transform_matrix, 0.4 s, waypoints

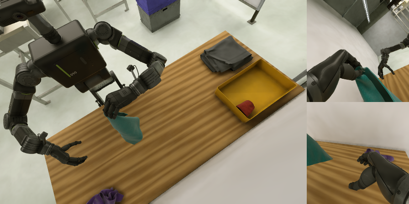R 428 -224 1012, 0 65 -76, 100 0 -1, 80, tips 15 -1 125, 21 94 125, 4 94 125, -12 95 122, -28 96 107. L 448 51 1250, 7 -76 -65, -6 65 -76, 1, tips 14 -37 125, 21 -53 126, 3 -51 125, -13 -47 122, -28 -49 110. Base. Camera 761 164 1786, -41 11 -91, 52 84 -14
right matrix: 0.005 1.000 -0.003 0.428 0.763 -0.002 0.646 -0.224 0.646 -0.006 -0.763 1.012; gripper: 0.080; thumb: 0.015 -0.001 0.125; index: 0.021 0.094 0.125; middle: 0.004 0.094 0.125; ring: -0.012 0.095 0.122; little: -0.028 0.096 0.107
left matrix: -0.995 -0.059 0.074 0.448 -0.095 0.646 -0.758 0.051 -0.003 -0.761 -0.649 1.250; gripper: 0.001; thumb: 0.014 -0.037 0.125; index: 0.021 -0.053 0.126; middle: 0.003 -0.051 0.125; ring: -0.013 -0.047 0.122; little: -0.028 -0.049 0.110
base: 0.000 0.000 0.000

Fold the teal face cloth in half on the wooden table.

right matrix: 0.005 1.000 -0.002 0.428 0.763 -0.002 0.647 -0.224 0.647 -0.005 -0.763 1.012; thumb: 0.015 0.000 0.125
left matrix: -0.996 -0.061 0.066 0.448 -0.090 0.641 -0.762 0.051 0.004 -0.765 -0.644 1.252; gripper: 0.000; thumb: 0.018 -0.065 0.113; index: 0.019 -0.035 0.118; middle: 0.004 -0.044 0.121
